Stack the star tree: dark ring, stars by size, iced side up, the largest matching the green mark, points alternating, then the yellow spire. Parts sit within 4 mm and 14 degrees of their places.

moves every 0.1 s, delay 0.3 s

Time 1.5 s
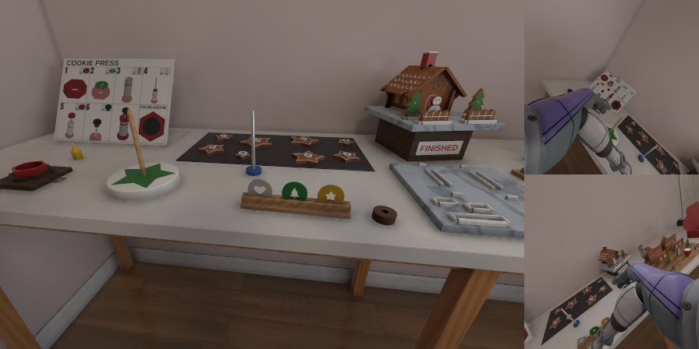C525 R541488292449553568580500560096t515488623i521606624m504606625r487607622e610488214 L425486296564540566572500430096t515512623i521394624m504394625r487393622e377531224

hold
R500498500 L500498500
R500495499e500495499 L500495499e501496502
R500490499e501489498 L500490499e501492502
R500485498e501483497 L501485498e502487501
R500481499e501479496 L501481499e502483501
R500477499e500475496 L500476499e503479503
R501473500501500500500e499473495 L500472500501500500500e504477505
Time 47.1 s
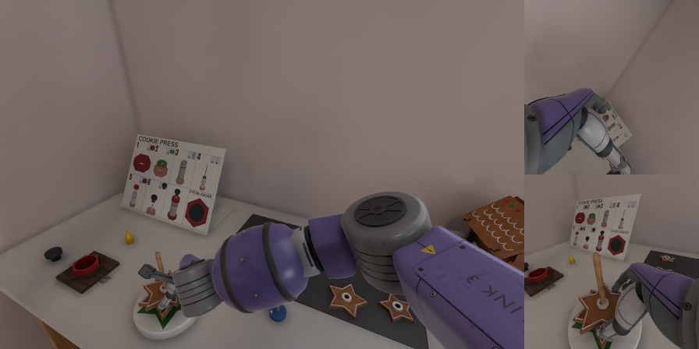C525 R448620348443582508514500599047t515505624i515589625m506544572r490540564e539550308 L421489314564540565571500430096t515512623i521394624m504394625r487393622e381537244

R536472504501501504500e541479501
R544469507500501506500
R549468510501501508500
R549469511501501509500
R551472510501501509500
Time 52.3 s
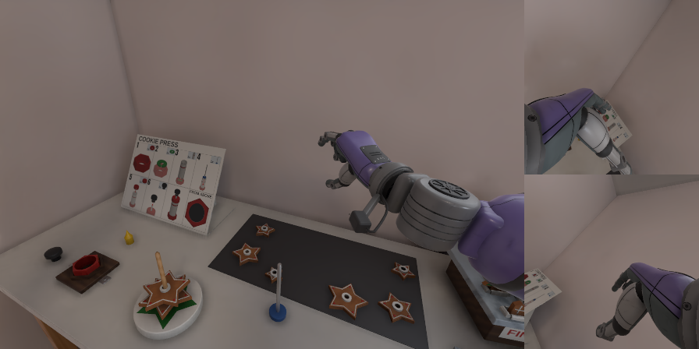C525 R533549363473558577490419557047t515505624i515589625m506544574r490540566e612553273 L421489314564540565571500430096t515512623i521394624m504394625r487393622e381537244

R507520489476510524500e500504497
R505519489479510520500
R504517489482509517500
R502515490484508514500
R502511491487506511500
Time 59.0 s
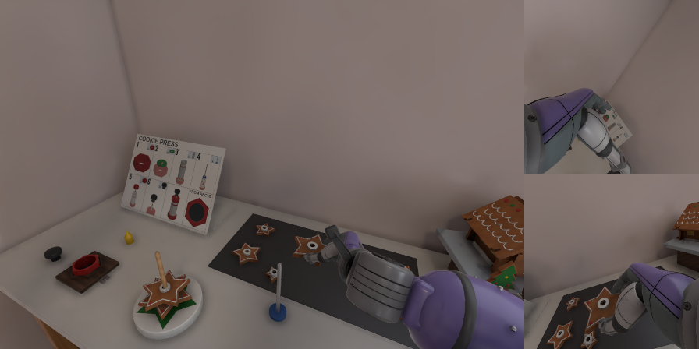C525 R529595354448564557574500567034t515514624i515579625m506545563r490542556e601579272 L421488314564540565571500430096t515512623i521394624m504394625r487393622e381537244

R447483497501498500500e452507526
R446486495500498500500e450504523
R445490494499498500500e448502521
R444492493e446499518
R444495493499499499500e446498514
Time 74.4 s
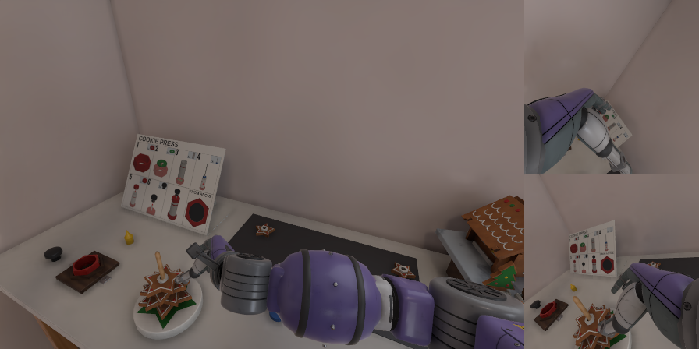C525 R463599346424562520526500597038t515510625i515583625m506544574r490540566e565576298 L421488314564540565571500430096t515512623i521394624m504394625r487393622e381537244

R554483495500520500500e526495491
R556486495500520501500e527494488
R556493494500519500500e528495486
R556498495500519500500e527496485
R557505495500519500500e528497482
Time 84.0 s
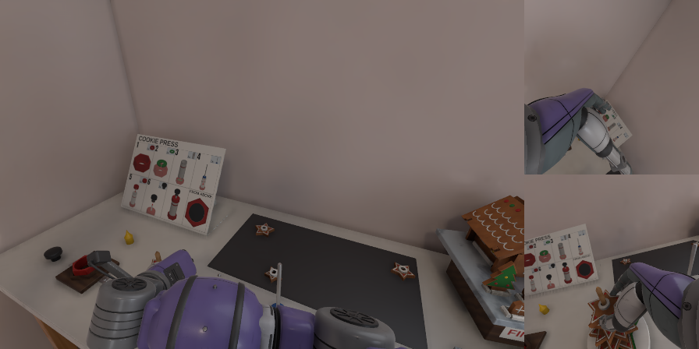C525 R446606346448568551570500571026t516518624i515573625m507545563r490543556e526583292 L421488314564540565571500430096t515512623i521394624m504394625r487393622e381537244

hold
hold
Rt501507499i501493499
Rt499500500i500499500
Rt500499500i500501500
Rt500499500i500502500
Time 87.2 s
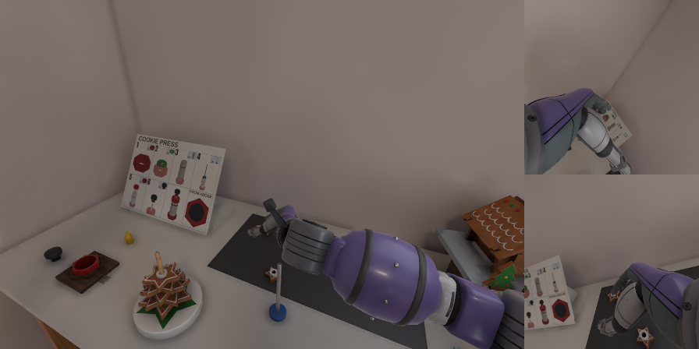C525 R500592371434557548559500581035t515512624i515581625m507543574r490541566e581575291 L421488314564540565571500430096t515512623i521394624m504394625r487393622e381537244

hold
B504502500
B514507500
B529514500
B541520500
B549524500
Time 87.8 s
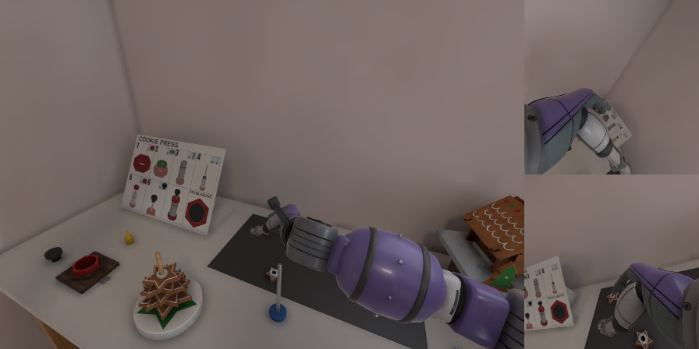C525 R501592372434558548559500581035t515512624i515581625m507543574r490541566e582575291 L421488314564540565571500430096t515512623i521394624m504394625r487393622e381537244

B549525500
B543521500
B529514500
B514507500
hold
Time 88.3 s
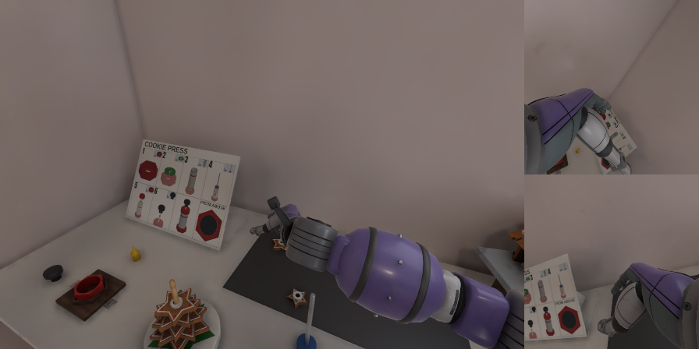C525 R501592371434558548559500581035t515512624i515581625m507543574r490541566e584574288 L421489314564540565571500430096t515512623i521394624m504394625r487393622e383537241

hold
hold
hold
hold
hold
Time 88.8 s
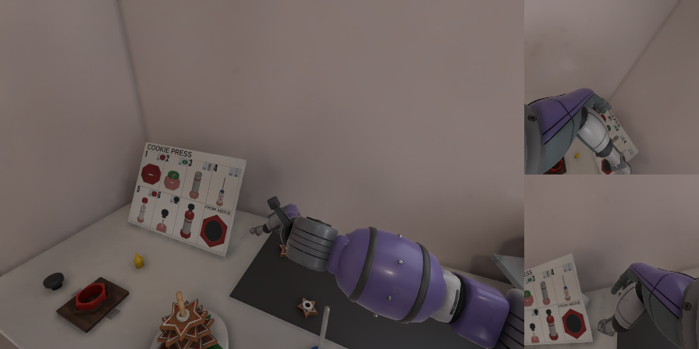C525 R501592372434558548559500581035t515512624i515581625m507543574r490541566e582575292 L421488314564540565571500430096t515512623i521394624m504394625r487393622e381537244

hold
hold
hold
R507507504i500499500
R515514509500499500500t499501500
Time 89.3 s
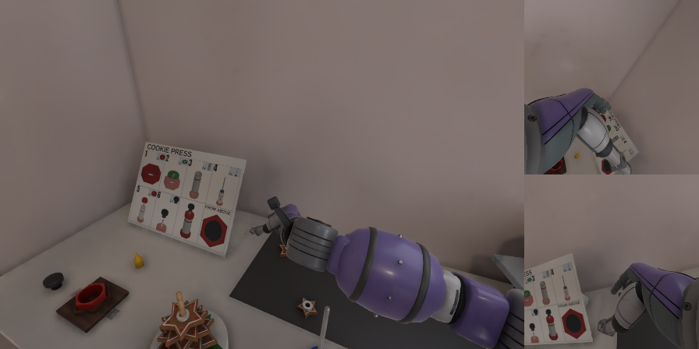C525 R501592371434558548559500581035t515512624i515581625m507543574r490541566e582574291 L421488314564540565571500430096t515512623i521394624m504394625r487393622e381537244

R525523515
R531529519499498500500t500501500
R536534522499498499500e513499492
R537535523499498498500e510498494
R537536522499499497500e505499497
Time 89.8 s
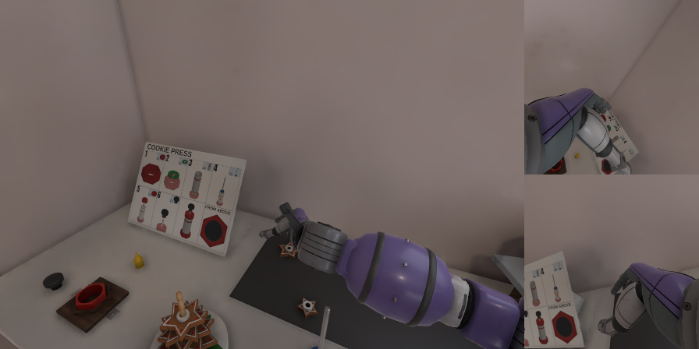C525 R508599376434558547558500582034t515513624i515580625m507543574r490541566e585575289 L421488314564540565571500430096t515512623i521394624m504394625r487393622e381537244

R535537521498499497500
R526534516498499497500
R515530509
R506524503
R502515501
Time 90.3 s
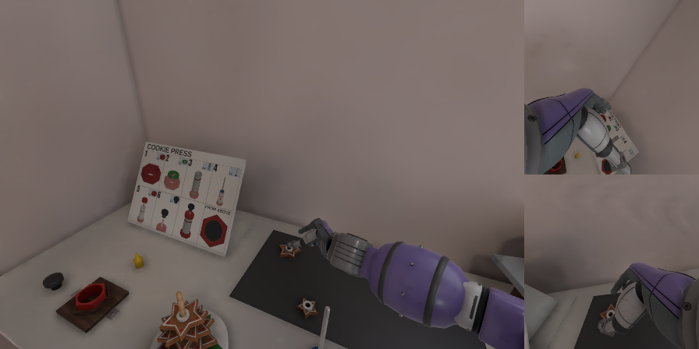C525 R526617387434562543555500583034t515513624i515580625m507543574r490541566e589575287 L421488314564540565571500430096t515512623i521394624m504394625r487393622e381537244

R501508500
hold
R499500500
hold
hold
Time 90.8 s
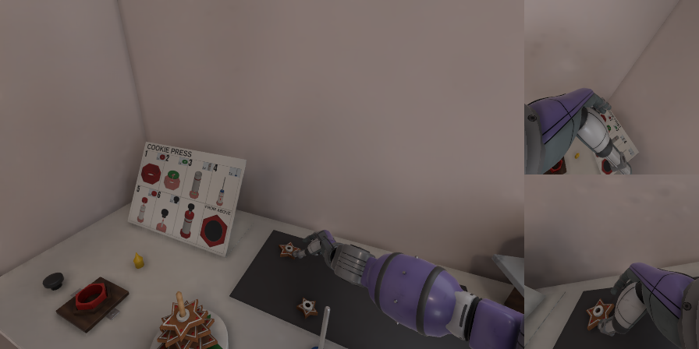C525 R529626388435563543555500584034t515513624i515580625m507543574r490541566e586578286 L421488314564540565571500430096t515512623i521394624m504394625r487393622e381537244

hold
R493504504500499500500
R487508508
R486513509
R489515507
R494513504
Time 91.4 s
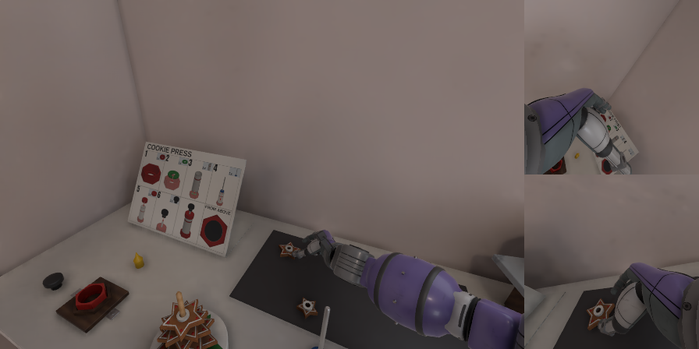C525 R528627389435563543555500584034t515513624i515580625m507543574r490541566e585579287 L421488314564540565571500430096t515512623i521394624m504394625r487393622e381537244

R497510502
hold
R500502500
Ri500501500
hold
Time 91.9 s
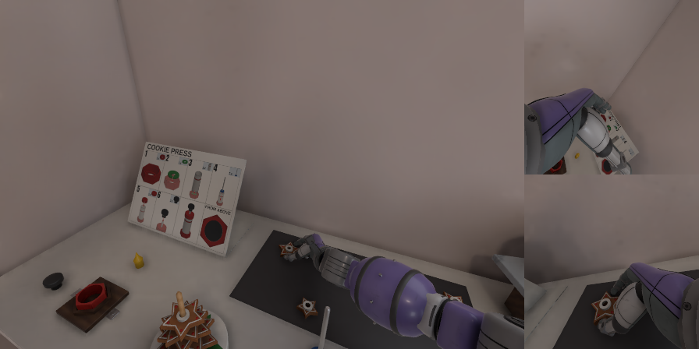C525 R523633392435563542554500584034t515513624i515580625m507543574r490541566e577582289 L421488314564540565571500430096t515512623i521394624m504394625r487393622e381537244

Rt499503500i500497500
Rt499505500i500495500
hold
Rt499504500i500495500
Rt499504500i500495500
Rt499504500
Rt499504500i500496500
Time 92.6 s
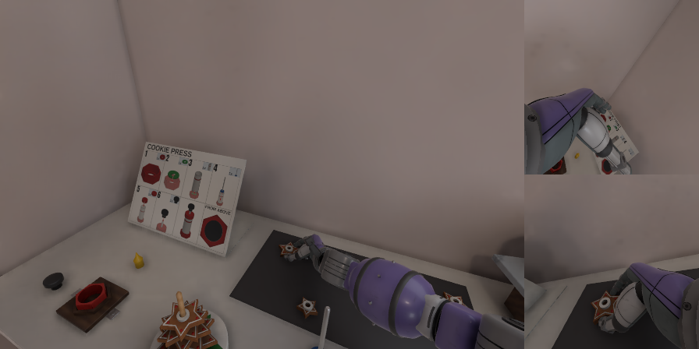C525 R523633392435563542554500584028t516517624i515576625m507543574r490541566e577582289 L421488314564540565571500430096t515512623i521394624m504394625r487393622e381537244

Rt499505500i500495500
Rt499503499i500497499
Rt500508498i501492498m500500498r500500498
Rt500514497i501487497m500500497r500500497
Rt500510498i501491498m500500497
R500499500t499505499i500495499m500500497r500500497
R500492500m500500497r500500497
R499483500m500500497e510489503
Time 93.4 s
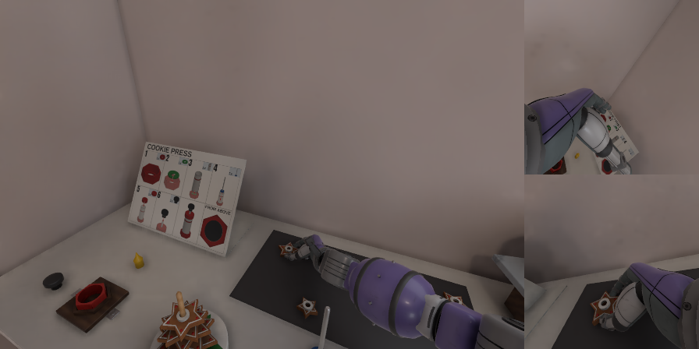C525 R523633392435563542554500584022t516520624i516571625m507543572r490541564e577582289 L421488314564540565571500430096t515512623i521394624m504394625r487393622e381537244

R496472497500499500500m500500497r500500497e514485503
R493467491500498500500e517485501
R485463482501496501500e519487497
R479463474501495502500t501506499m500501498r500501499e519489495
R474463469501494502500e516491495
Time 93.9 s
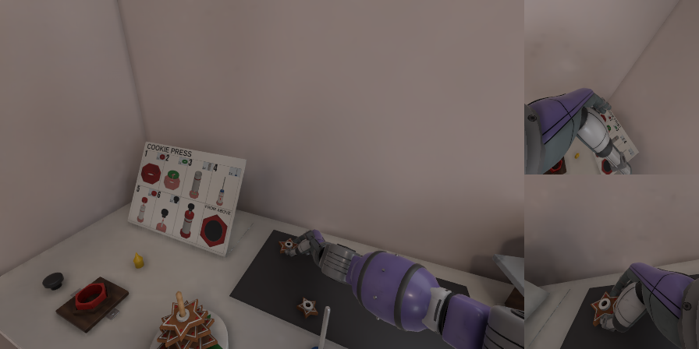C525 R522627391435563542554500584022t515520624i515571625m507543568r490541560e580579289 L421488314564540565571500430096t515512623i521394624m504394625r487393622e381537244

R472466468501494502500t501508499i501493499m500501498r500501499e513492496
R471469466501493502500t501509499i501491499m500501498r500501498
R470469465501493502500t501511498i501490498
R469471464500493501500t501512498i502488498
R468474463500493501500t501513497i502487497m500500499r500501499
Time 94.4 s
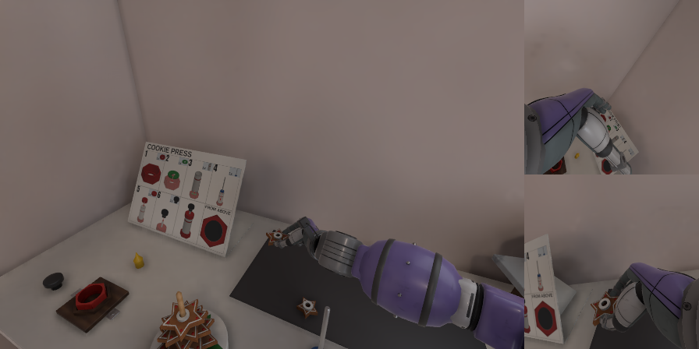C525 R512609378430561538547500588023t515520624i515571625m507544565r490542558e589574287 L421488314564540565571500430096t515512623i521394624m504394625r487393622e381537244

R467477462500493500500e497496505
R467479462499492500500t501512498i501489498e494496507
R466480461499492499500t501510499i501490498e490497509
R466482461499492499500t501511498i501489497e486499509
R466483460500492498500t501507499i501493499e482500511
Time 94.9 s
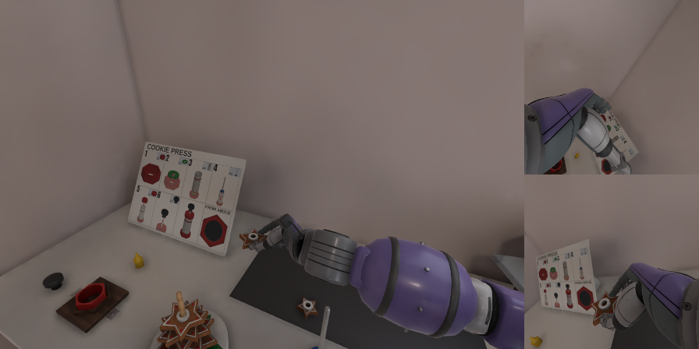C525 R496594359425559530537499593022t516521624i515571625m507545563r490543556e590572288 L421488314564540565571500430096t515512623i521394624m504394625r487393622e381537244

R466483461500492498500t501505499i501495499m500500501e479501512
R466486460499493498500r500499501e475502512
R466488461499493498500t500505499i500495499m500500502e472502512
R472499468499494499500r500499502e476506507
R478509475500495499500
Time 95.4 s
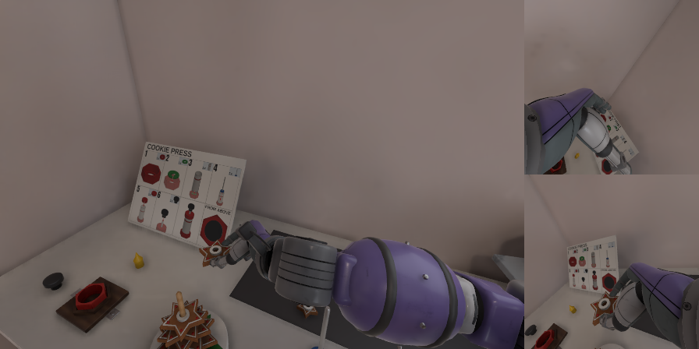C525 R478585338423561519524500597023t516521624i515571625m507545563r490543556e582572293 L421488314564540565571500430096t515512623i521394624m504394625r487393622e381537244

R489512487500497500500
R496511495
R500508500
hold
hold
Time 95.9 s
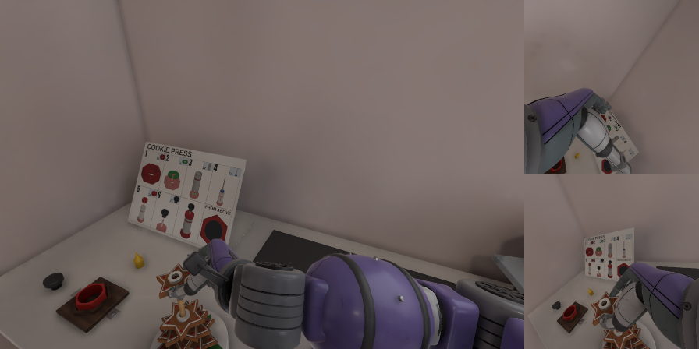C525 R466585324423563512515500599023t516520624i515571625m507545565r490542558e572575296 L421488314564540565571500430096t515512623i521394624m504394625r487393622e381537244

hold
R501504500
R501510500
R501514500
R500515500
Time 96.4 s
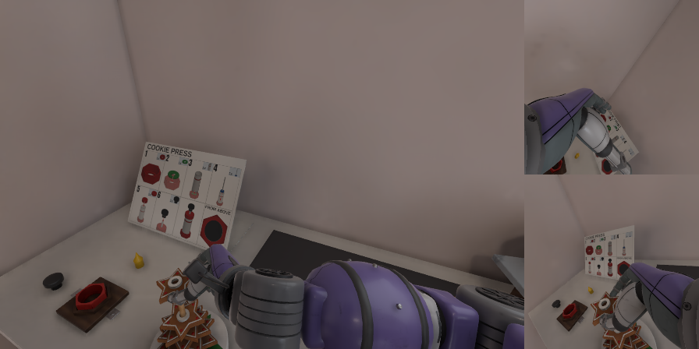C525 R466587324423563511515500599023t516520624i515571625m507545565r490542558e572576295 L421488314564540565571500430096t515512623i521394624m504394625r487393622e381537244

R500519500e502506495
R500524500e502508494
R501528500e502510492
R501528500e502511491
R500521500
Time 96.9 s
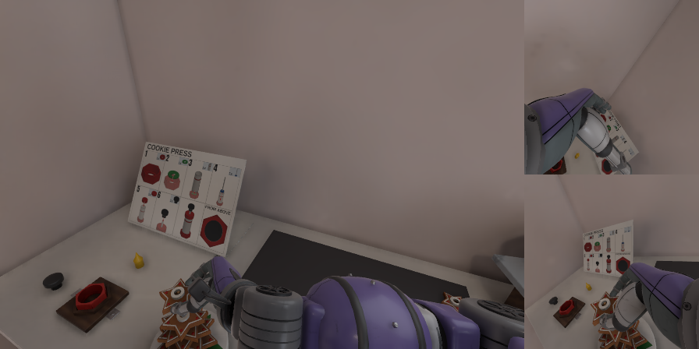C525 R466595323423563511514500599023t516520624i515571625m507545565r490542558e573579293 L421488314564540565571500430096t515512623i521394624m504394625r487393622e381537244

R500513500
hold
hold
R500500500
hold
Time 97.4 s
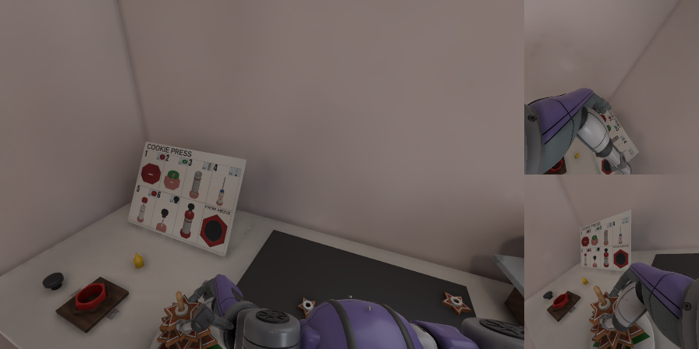C525 R466605323423563511514500599023t516520624i515571625m507545565r490542558e574584289 L421488314564540565571500430096t515512623i521394624m504394625r487393622e381537244

Rt500504500i501496500
Rt500501500i500499500
Rt500499500i500501500
Rt500499500i500501500
Rt500498500i500502500
Rt500497500i500503500
Rt500495500i500506500m500500501r500500501
Rm500499505r500499504
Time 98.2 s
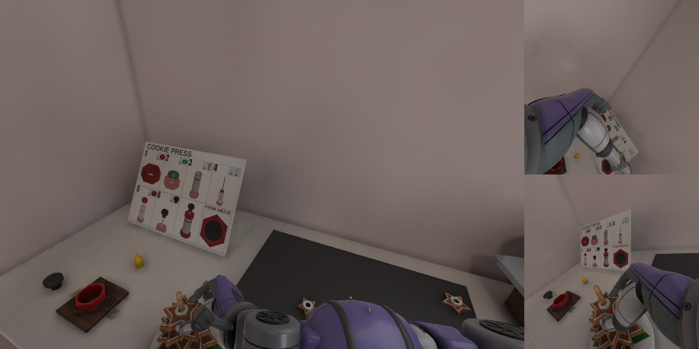C525 R466605323423563511515500599025t516519624i515573625m507545565r490542558e574584289 L421488314564540565571500430096t515512623i521394624m504394625r487393622e381537244

Ri500504500m500500506r500499505
Rm500500506r500499505
R501499500m500499505r500499504
R505492499r500499503
R511484499500501500500
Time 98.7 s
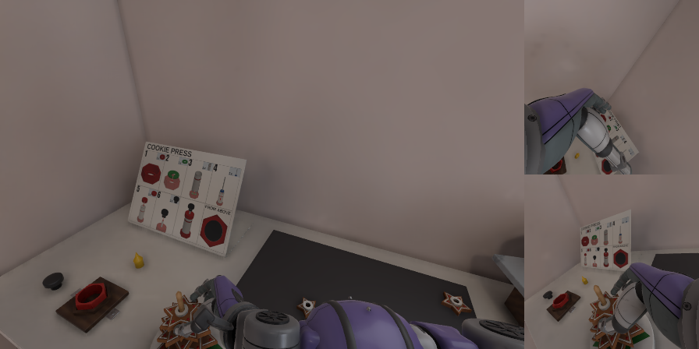C525 R466605323423563511515500599033t516514624i515579625m507544570r490541562e574584289 L421488314564540565571500430096t515512623i521394624m504394625r487393622e381537244

R519480501500504500500
R526482505500508500500t499500500e516489499
R530489511500513500500
R533494516500518500500
R532499518500520500500
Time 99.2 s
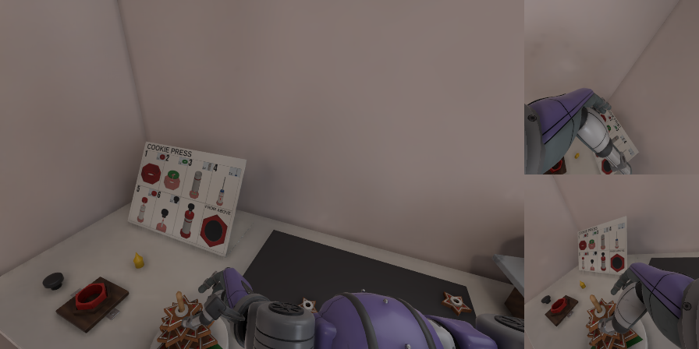C525 R472599324423563514518500598033t516514624i515580625m507543574r490540566e577582289 L421488314564540565571500430096t515512623i521394624m504394625r487393622e381537244

R530500519500521500500e502503497
R528501519500520500500e499503499
R528502519501521500500e497504499
R528502519501521500500e496505499
R529501519501521500500e496503499
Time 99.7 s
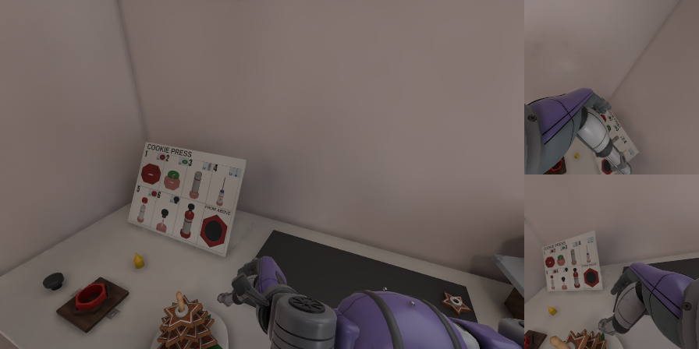C525 R488597333431562537548500588033t515513624i515580625m507543574r490540566e582581287 L421489314564540565571500430096t515512623i521394624m504394625r487393622e381537244

R529502519500520500500e496503500
R530501519500520501500e496502500
R532501519501521501500e497502500
R534500518501521500500e498501500
R537501518501521500500
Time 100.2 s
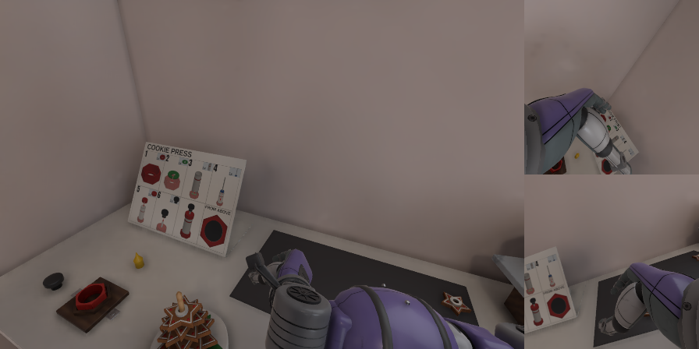C525 R503598344449562560576500565033t515513624i515580625m507543574r490540566e581583286 L421488314564540565571500430096t515512623i521394624m504394625r487393622e381537244

R539501518501520500500
R543501519501520500500e499512491
R546501518500520500500e496519485
R551503517500521500500e494523482
R553503515501521500500e494520483
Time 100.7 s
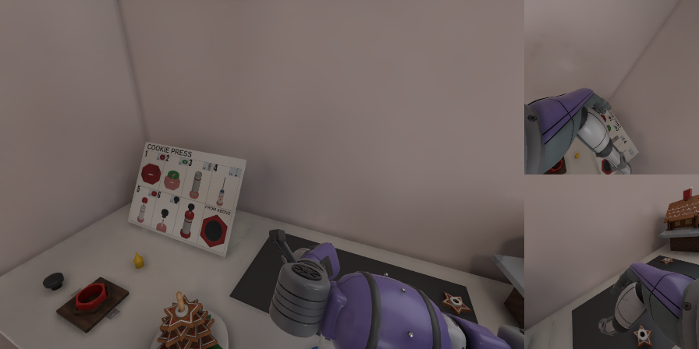C525 R523598354473560575594500534033t515513624i515580625m507543574r490540566e581584286 L421489314564540565571500430096t515512623i521394624m504394625r487393622e381537244

R554507512500520499500e492519483
R555508510500520499500e493515486
R555510507499520500500e492514488
R554511503499520500500e488515489
R551511499499520500500e482516489
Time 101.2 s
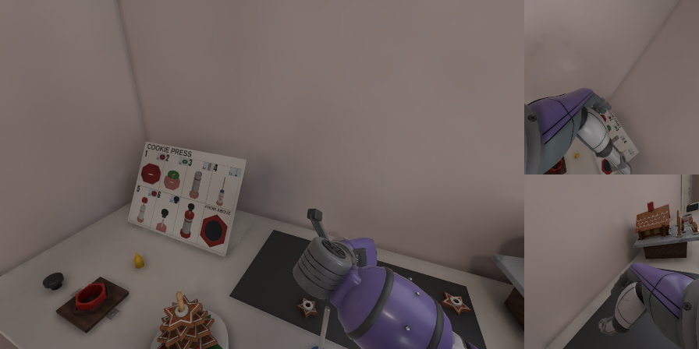C525 R550600361500561580600500499033t515513624i515580625m507543574r490540566e578593278 L421488314564540565571500430096t515512623i521394624m504394625r487393622e381537244

R548513495498521500500e477515491
R543514491498521500500e476512494
R539513488498521500500e478509497
R536513486498521501500e478507499
R534512485498521501500e478505502
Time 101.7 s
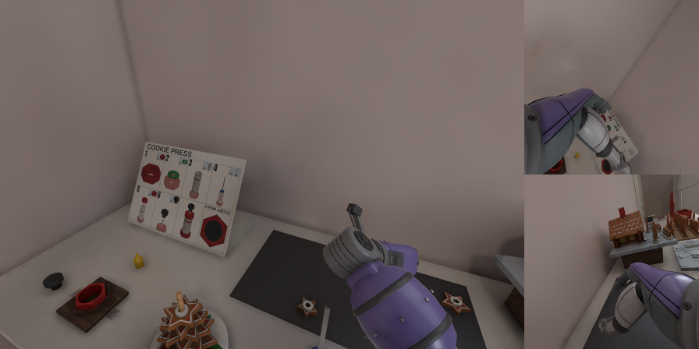C525 R578606361527563573593500464033t515514624i515580625m507543574r490540566e571601272 L421488314564540565571500430096t515512623i521394624m504394625r487393622e381537244

R532512484499521501500e477502504
R530513483499520501500e483500506
R529515483498520501500e485498507
R528518482498520501500e490496509
R522520485499516501500
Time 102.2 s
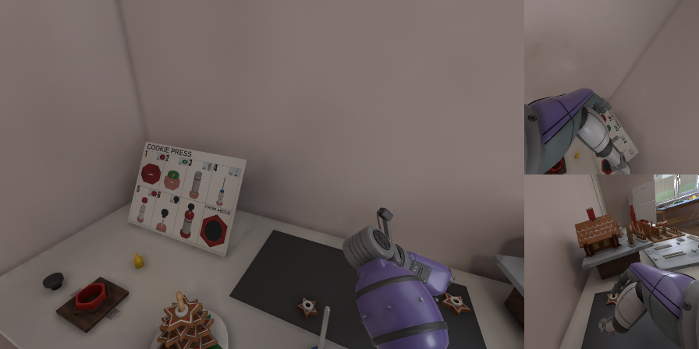C525 R597613353550566556575501433033t515514624i515580625m507543574r490540566e560604272 L421488314564540565571500430096t515512623i521394624m504394625r487393622e381537244

R515522489500512501500
R508520494
R503515498500503500500
hold
R500502500
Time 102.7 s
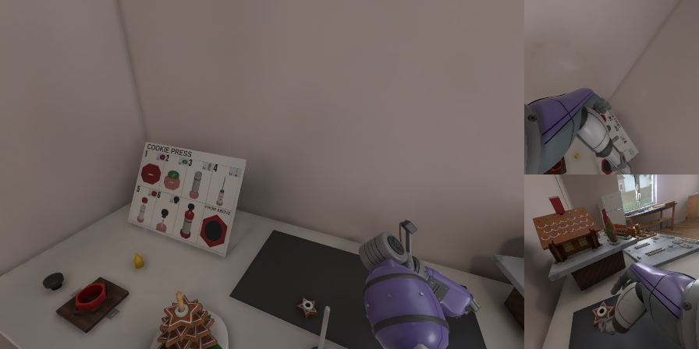C525 R609623344562568539553500415033t515514624i515580625m507543574r490540566e556602275 L421489314564540565571500430096t515512623i521394624m504394625r487393622e381537244

R500500500
hold
R501501501
R506504504
R512509506
R513513506
R509515505
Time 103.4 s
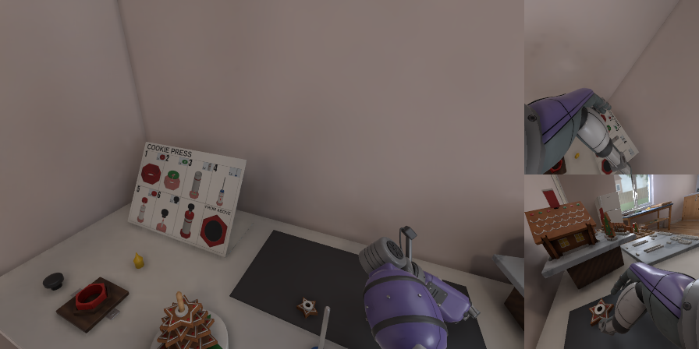C525 R609626345562568539552500415033t515513624i515580625m507543574r490540566e556602275 L421489314564540565571500430096t515512623i521394624m504394625r487393622e381537244

R505513503
R502509501
R501504500
R500502500
hold
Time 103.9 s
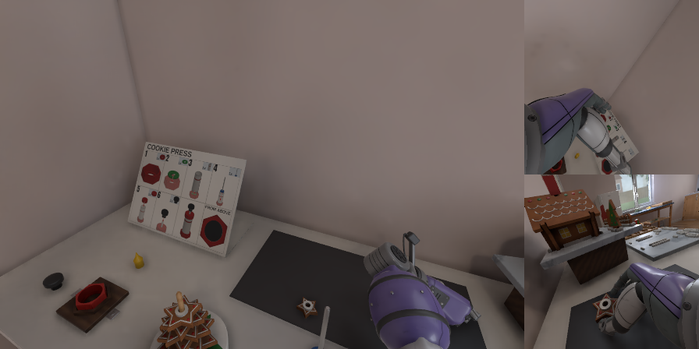C525 R614633347562568538552500415033t515513624i515580625m507543574r490540566e558600277 L421489314564540565571500430096t515512623i521394624m504394625r487393622e381537244

hold
Rt500505500i500495500
R500501500
hold
Rt499504500i499495500
Rt499504500i499495500
Rt499504500i499495500
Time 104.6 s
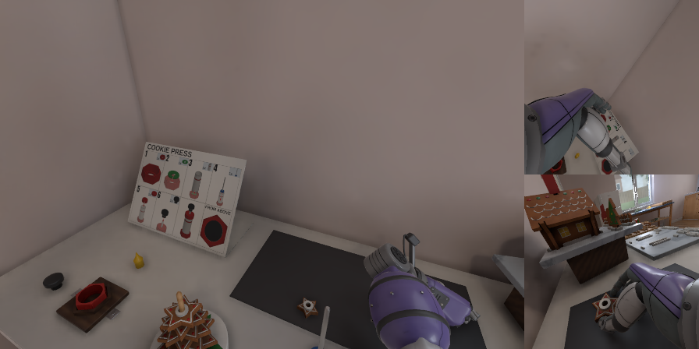C525 R614633347563568539552500415028t516517624i516576625m507543574r490540566e558600278 L421489314564540565571500430096t515512623i521394624m504394625r487393622e381537244

Rt500504500i500494500
Rt500504500i500494500
Rt500505500i500494500
Rt499502499i500497499
Rt500507498i501492498m500500499r500500499
Rt500513497i501487496m500500497r500500497
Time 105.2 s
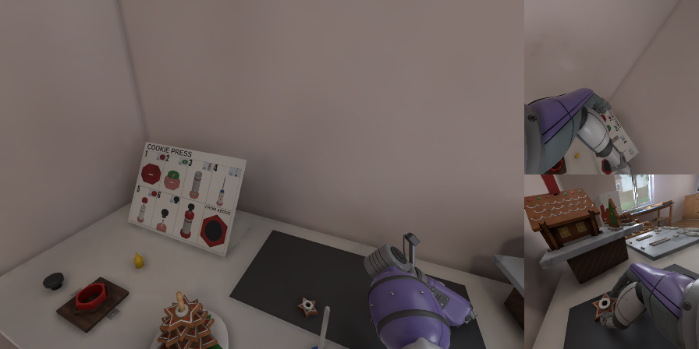C525 R614633347563568538552500415019t516522625i515570626m507543574r490540566e558600278 L421489314564540565571500430096t515512623i521394624m504394625r487393622e381537244

R500496501t501515497i502485496
R500487500m500500497r500500497
R497476502500498500500t501512497i502488497m500500497r500500497
R491468505500495500500t500507499i500493499m500500497
R483461510500490499500t500506499i500494499m500500497r500500497
R476457514501485499500m500500497r500501498
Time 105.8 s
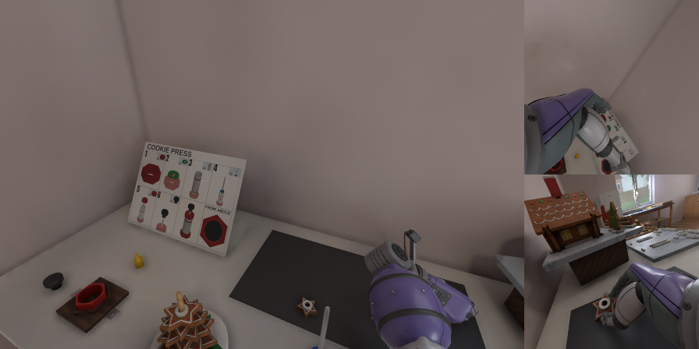C525 R614630347562568539552500415017t516524624i516568625m507543570r490540562e558600277 L421488314564540565571500430096t515512623i521394624m504394625r487393622e381537243

R470457517501482499500i501493499r500501498e498503497
R466458518501480498500t500508498i501491498m500501498e499502498
R466460517501480498500t501510498i502490498m500501498r500501498
R467464515502480499500t501511498i502488497m500501498
R466465514502479499500t501510498i501490497m500501498
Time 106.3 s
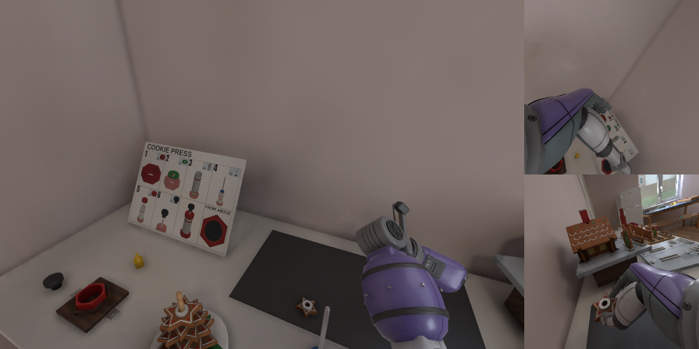C525 R602609354552567553571500429018t515523624i515569626m507543566r490541558e557601276 L421488314564540565571500430096t515512623i521394624m504394625r487393622e381537244

R466468513502479499500t500506499i500494498r500501499
R467470511502479499500i500494499m499500500r500501500
R468473509502479500500t501506499e501499501
R467475507501479500500m500499501r500500501e502499500
R468476505501479499500t501507499i501492499e501499501
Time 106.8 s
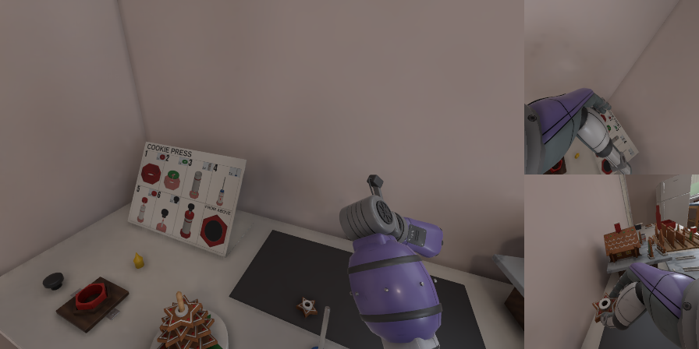C525 R584591362531564570591500459019t515523624i515569625m507545563r490542556e555601276 L421488314564540565571500430096t515512623i521394624m504394625r487393622e381537244

R467479503501479500500t500506499i501493499m500500501
R468482502501479500500
R468482501501480500500
R468484499501479500500e502499500
R468485498501479501500e503499500
